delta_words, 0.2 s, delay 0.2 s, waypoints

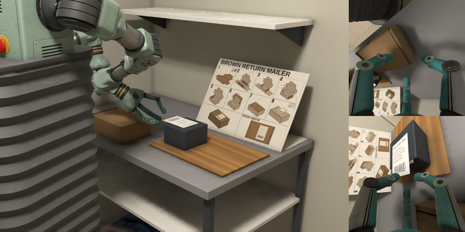R -55 499 1504, 82 56 -10, -55 83 7, 37, tips 0 -27 147, 23 13 147, -23 13 146. L -288 446 1680, 18 97 -19, -67 26 69, 67, tips 0 41 146, 36 -21 146, -35 -20 146. Base. Camera 592, 0 31 95, 100 -1 0

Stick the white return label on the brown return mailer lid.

R right 16 down 5 near 4 close 1t500501500i499499499m500500500 L near 1 open 1t500501500i500500500m500500500 B500500500
